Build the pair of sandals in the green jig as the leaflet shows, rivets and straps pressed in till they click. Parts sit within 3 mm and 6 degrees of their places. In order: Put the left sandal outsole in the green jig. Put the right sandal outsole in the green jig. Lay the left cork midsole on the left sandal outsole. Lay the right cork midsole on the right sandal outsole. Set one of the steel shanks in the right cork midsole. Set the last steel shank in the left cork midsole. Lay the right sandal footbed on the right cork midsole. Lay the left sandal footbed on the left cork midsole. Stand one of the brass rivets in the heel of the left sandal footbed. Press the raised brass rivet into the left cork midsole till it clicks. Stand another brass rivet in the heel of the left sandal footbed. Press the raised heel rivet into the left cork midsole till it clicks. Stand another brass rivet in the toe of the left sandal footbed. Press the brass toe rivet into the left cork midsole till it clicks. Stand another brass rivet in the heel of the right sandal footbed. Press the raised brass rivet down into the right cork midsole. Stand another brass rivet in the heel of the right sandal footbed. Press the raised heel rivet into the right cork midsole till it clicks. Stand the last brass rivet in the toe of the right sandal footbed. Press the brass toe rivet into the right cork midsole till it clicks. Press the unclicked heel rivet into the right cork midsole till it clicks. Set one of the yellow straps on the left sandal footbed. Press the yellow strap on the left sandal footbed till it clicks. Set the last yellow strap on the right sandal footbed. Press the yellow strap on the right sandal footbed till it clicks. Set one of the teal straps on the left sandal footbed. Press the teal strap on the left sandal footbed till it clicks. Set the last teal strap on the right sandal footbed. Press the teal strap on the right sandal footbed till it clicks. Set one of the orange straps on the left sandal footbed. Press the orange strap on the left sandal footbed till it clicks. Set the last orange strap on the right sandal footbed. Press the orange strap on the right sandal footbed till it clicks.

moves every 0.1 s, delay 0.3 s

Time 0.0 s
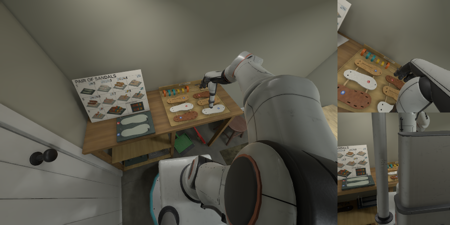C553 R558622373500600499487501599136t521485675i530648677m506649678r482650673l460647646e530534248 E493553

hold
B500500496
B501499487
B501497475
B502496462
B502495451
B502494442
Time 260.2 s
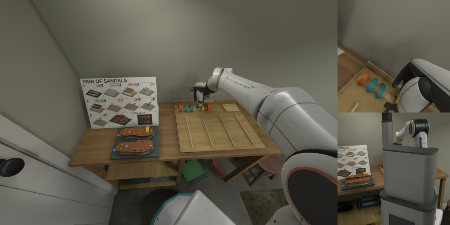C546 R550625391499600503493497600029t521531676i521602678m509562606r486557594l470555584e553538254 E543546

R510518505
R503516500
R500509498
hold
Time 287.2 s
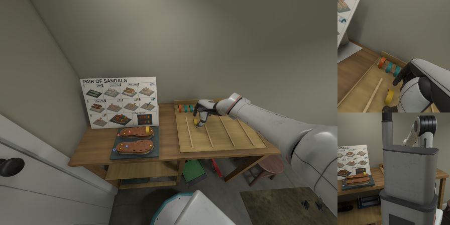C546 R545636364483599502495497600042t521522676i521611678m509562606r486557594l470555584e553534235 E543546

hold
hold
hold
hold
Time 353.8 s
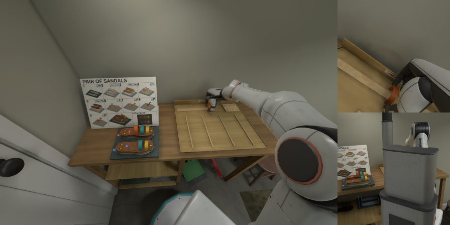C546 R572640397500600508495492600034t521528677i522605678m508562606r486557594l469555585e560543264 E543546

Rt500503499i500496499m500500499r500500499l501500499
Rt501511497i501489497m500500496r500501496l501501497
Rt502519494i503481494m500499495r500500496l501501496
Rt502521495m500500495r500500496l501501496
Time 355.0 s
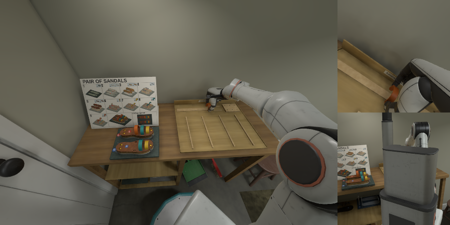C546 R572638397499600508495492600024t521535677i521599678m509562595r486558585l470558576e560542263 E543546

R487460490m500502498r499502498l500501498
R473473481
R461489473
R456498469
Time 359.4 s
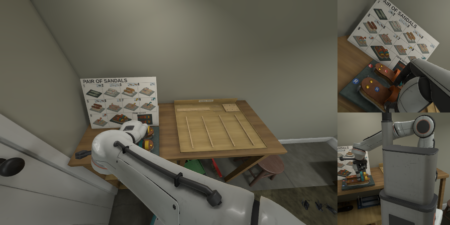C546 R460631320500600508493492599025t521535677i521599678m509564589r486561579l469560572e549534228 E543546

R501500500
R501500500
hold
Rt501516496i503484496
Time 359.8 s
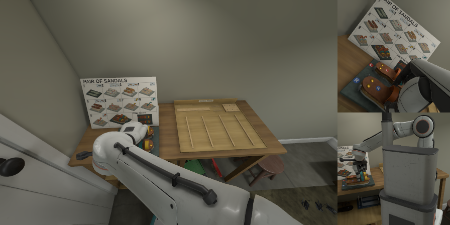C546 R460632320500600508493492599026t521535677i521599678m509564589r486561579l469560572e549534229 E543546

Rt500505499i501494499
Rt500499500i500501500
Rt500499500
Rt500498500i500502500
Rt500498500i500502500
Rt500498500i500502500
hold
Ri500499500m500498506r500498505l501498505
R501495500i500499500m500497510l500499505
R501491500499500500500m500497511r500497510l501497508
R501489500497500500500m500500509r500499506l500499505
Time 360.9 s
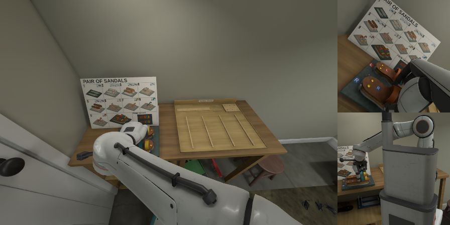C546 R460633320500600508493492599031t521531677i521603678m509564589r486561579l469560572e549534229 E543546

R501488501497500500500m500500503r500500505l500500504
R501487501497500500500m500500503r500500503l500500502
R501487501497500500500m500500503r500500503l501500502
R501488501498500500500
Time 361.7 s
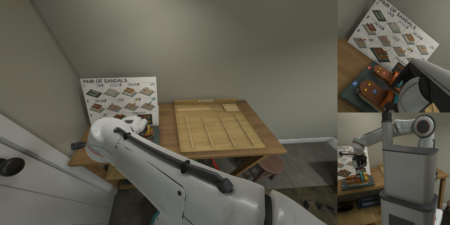C546 R460625320500600502493498600029t521531677i521602678m509561604r486559592l469557582e550534228 E543546

hold
Rt500503500i500496500
Rt500509500i500491500
Rt501512500i501487500l501500500
Rt501512500i501487500
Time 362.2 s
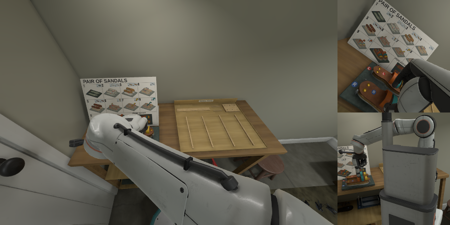C546 R460623320500600501493499600030t521531677i521602678m509561605r486557594l469555584e550534228 E543546

Rt500511500i501487500
Rt500509500i500494500
Rt500504500i500495500
R501499500t500500499i500497499
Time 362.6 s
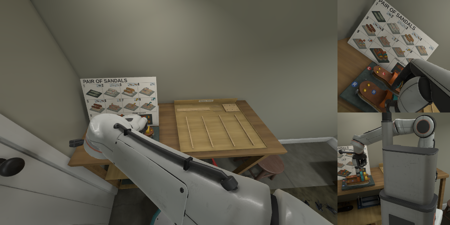C546 R460623320500600501493499600013t522542677i522590678m509562605r486557594l470555584e550534228 E543546

Rt500505498i501492498m500500498r500500498l500500499
Rt500501500i500500499m499500500r499500500l500500501
Ri500502501m500500501l500500501
Rm500500501r500500501l500500501
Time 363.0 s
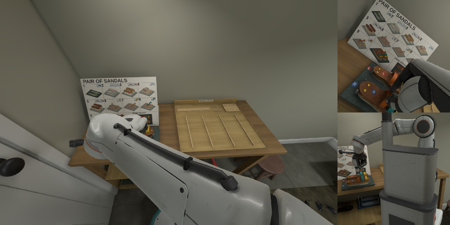C546 R460623320500600501493499600001t522549677i522582678m509562606r486557594l470555584e550534228 E543546

hold
hold
hold
hold
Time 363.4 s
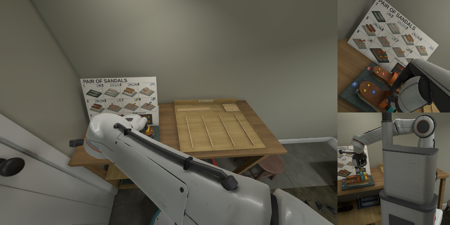C546 R460623320500600501493499600001t521550677i523582679m509562606r486557594l469555585e550534228 E543546

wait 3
R501502500
R501505500
R501507500
R502508499
R502512499i500500499
R502516499t500501500
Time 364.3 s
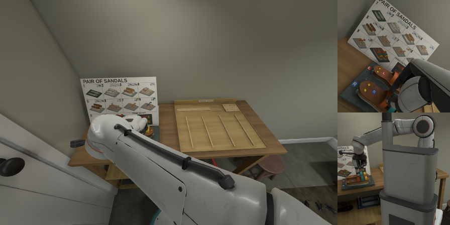C546 R460624320500600502493498600000t521550677i523582679m509562606r486557594l469555585e550534228 E543546

R502518499
R502520499i500499500
R502521499t501506499i501494499m500500498r500500498l501500498
R502519499m500500496r500500497l501501497
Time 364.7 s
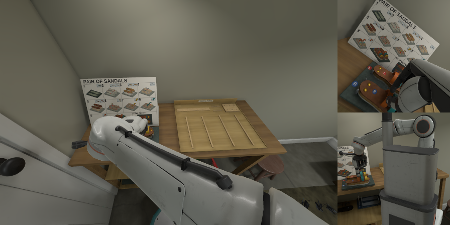C546 R460625321499600502492498600001t521550676i523583678m509562606r486557594l469555585e549534229 E543546

R502511499m500500496r500500496l501501497
R502502500m500500497l500501498
R502496500m500500498r500501498l500500498
R502493500m500500498
R501494500t501506498i501494498m500500498r500501498
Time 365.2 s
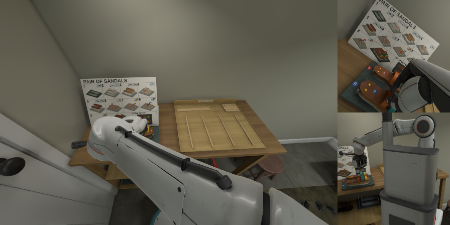C546 R460625320499600502493498600000t521551676i523583678m509562602r486557591l470556582e549534229 E543546

R501497499t500496501i499504501m500500503r500500503l501499503
Rt499495501m500499505
Rl500500503
R501498500t499495501i499505501m500500503r500499502l500500502
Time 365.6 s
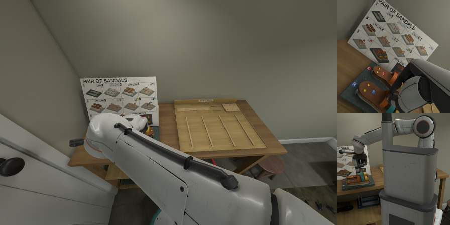C546 R460623320500600501493499600000t522556675i524577677m509562600r486558589l470556580e550534228 E543546

R501491500t500491500i499509500
R503483501t500486500i499514500
R512479506500497500500t500483500i499517500
R522480510500494500500t500482500i499518500
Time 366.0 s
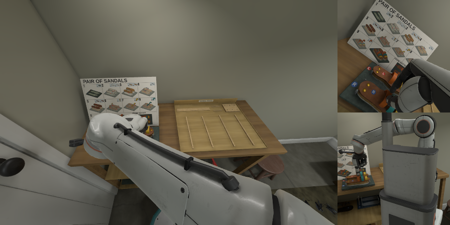C546 R460623320500600501493499600000t521551676i523582678m509561605r486558593l470555584e550534228 E543546

R527486513500489500500t500482500i499518500
R527494513499484500500i500512500
R526499512499482500500
R525499512500482500500t500498500
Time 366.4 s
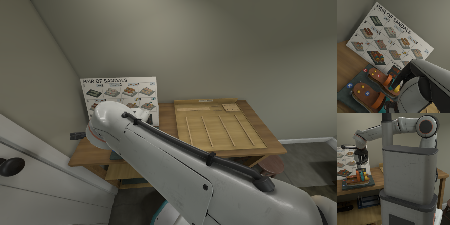C546 R465615322500600501488499599027t521533677i522601678m509562606r486557594l470555585e554534225 E543546

R525499512500482500500
R525499512500483500500
R523499511501487500500
R519499509501491500500
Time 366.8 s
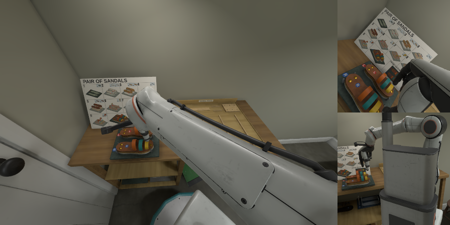C546 R476614328500600500463500593045t521520676i521612678m509562606r486557594l470555585e558534220 E543546

R510499504
R504500501500499500500
hold
hold
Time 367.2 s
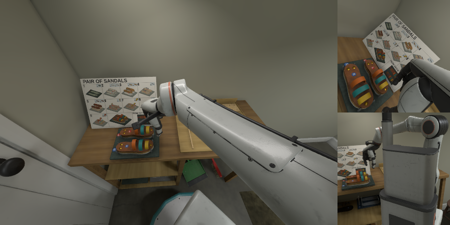C546 R485613333500600500445500583045t521520677i522612678m509562606r486557594l470555585e557534218 E543546

hold
hold
R500500499
R500500498
hold
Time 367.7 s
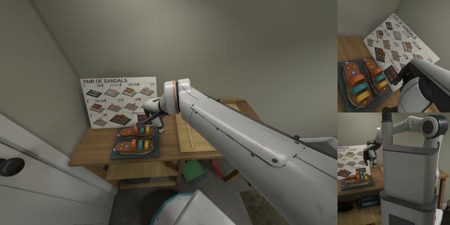C546 R486613333500600500444500583045t521520677i522612678m509562606r486557594l470555585e556534218 E543546

hold
hold
R494501502500503500500t500506500i500495500
R486503505501506500500
R480505507502510500500t500506500i500495500
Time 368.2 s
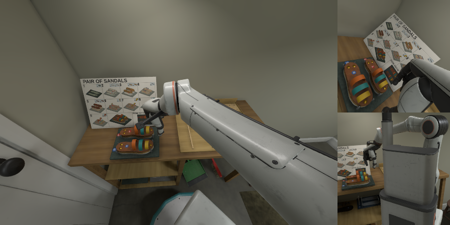C546 R485614333500600500444500583045t521520677i522612678m509562606r486557594l470555585e557534218 E543546

R477505507503514501500t500504500i500496500m500500499
R476505507503517501500t501519497i501481497m500500496r500501497l500501497
R476505507503517501500t500502500i500497500m499500500r499500500l501500500
R476506508504517501500t500498500i500502500m500500501
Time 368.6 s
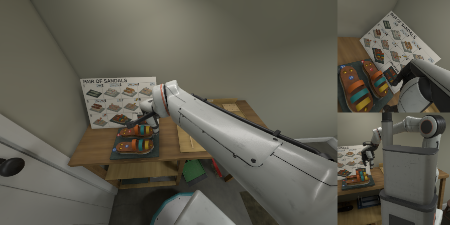C546 R480615335500600501452499588038t521526677i522608678m509562606r486557594l470555585e555534222 E543546

R475506508504516501500r500500502l500500502
R474508508503513501500
R476511508502510501500
R484514506
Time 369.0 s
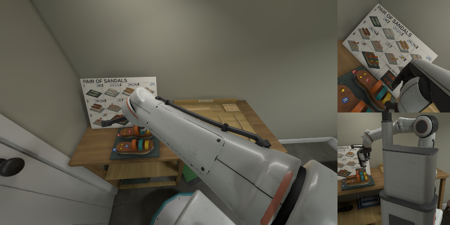C546 R469618339500600505476495597028t521532676i522601678m509562605r486557593l470555584e550534229 E543546

R491513503
R497508501
hold
hold
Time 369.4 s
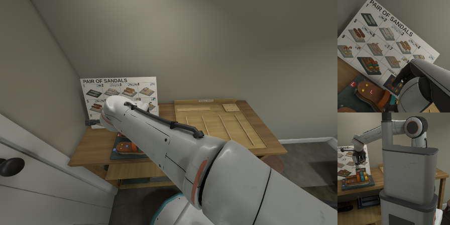C546 R459623342500600508491492599033t521529676i522604678m509562605r486557594l469556585e541535237 E543546

R501499499500501500500
hold
hold
hold
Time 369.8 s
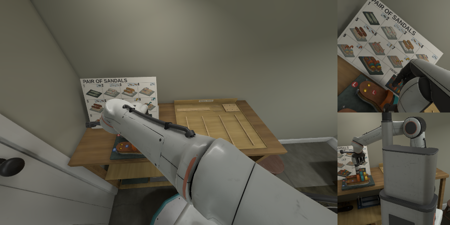C546 R458625343500600508490492599033t521529676i522604678m509562605r486557594l469556585e540535237 E543546

hold
R501499500
hold
R501499500
hold
R501499500
hold
R501502500
R502507499500500501500
R502511499
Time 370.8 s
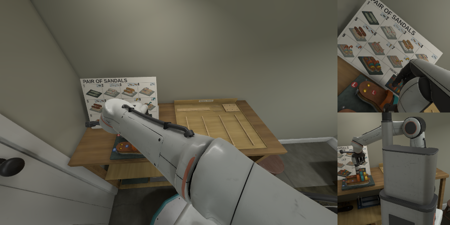C546 R458625343500600508491492599033t521529676i522604678m509562605r486557594l469556585e540535238 E543546

R502514499
R501513500
R501511500
R500506500
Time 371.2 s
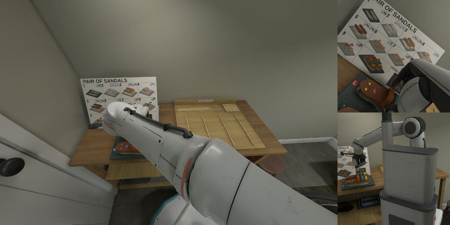C546 R458628343499600508491492599033t521529676i522604678m509562605r486557594l469556585e540535238 E543546

R501503499
R501500499
hold
hold
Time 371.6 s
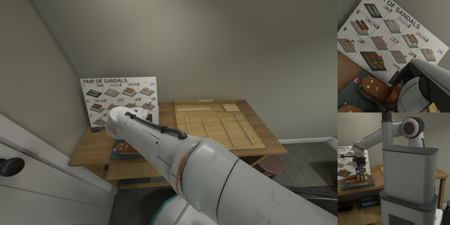C546 R458633343499600508491492599033t521529676i522604678m509562605r486557594l469556585e539536239 E543546

Rt500506500i500495500
Rt500511500i500490500
Rt500512500i500489500
Rt500499500i499497500
Rt501506498i501494498m500500499r500500498l501500498
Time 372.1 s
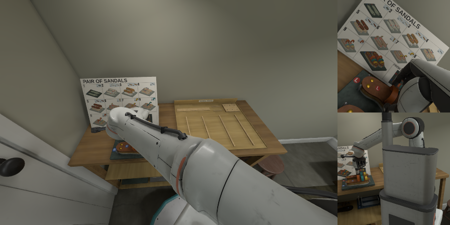C546 R458633343499600508491492599029t521531676i522602678m509562605r486557594l469556585e539536239 E543546

Rt501514496i502487496m500499495r500500496l501500496
Rt502521495i503482495r500500496
Rm500500495r500500496l501501496
R501499499501501500500i502482496m500500495r500500496l501501496
Rr500500496
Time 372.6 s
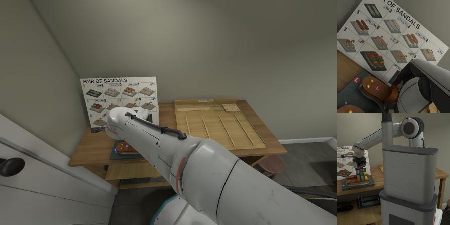C546 R458633343499600508491492599025t521533676i522599678m509561602r486557591l470556582e539536239 E543546

R501499499500501500500m500500496r500501496l500501497
R502499499m500500496r499501496l500501497
hold
Rm500500496r499501496l500501497
